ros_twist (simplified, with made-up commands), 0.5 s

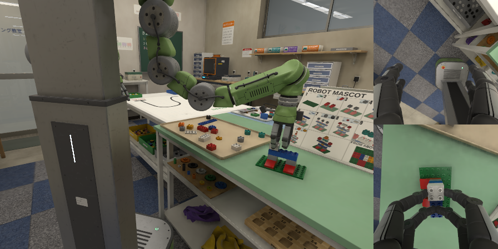R 104 -652 86, 0 0 -100, 93 -36 0, 25, tips 18 -20 146, 18 21 146, -18 5 140, -18 -5 141. L 396 229 157, 0 0 -100, 0 -100 0, 126, tips 18 74 147, 18 -74 147, -18 -74 147, -18 74 147. Base. Camera -630 -495 369, 92 25 -30, 27 -96 1

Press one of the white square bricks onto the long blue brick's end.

right_twist: {linear: {x: -0.002, y: 0.006, z: -0.023}, angular: {x: 0.00, y: 0.00, z: 0.00}}
right_gripper: {position: 0.010}
right_thumb: {thumb_x: 0.000, thumb_y: 0.000, thumb_z: 0.000}
right_index: {index_x: 0.000, index_y: 0.000, index_z: 0.000}
right_middle: {middle_x: 0.000, middle_y: 0.000, middle_z: 0.000}
right_ring: {ring_x: 0.000, ring_y: 0.000, ring_z: 0.000}
left_twist: {linear: {x: 0.000, y: 0.001, z: 0.000}, angular: {x: 0.00, y: 0.00, z: 0.00}}
left_gripper: {position: 0.126}
left_thumb: {thumb_x: 0.000, thumb_y: 0.000, thumb_z: 0.000}
left_index: {index_x: 0.000, index_y: 0.000, index_z: 0.000}
left_middle: {middle_x: 0.000, middle_y: 0.000, middle_z: 0.000}
left_ring: {ring_x: 0.000, ring_y: 0.000, ring_z: 0.000}
cmd_vel: {linear: {x: 0.000, y: 0.000}, angular: {z: 0.000}}
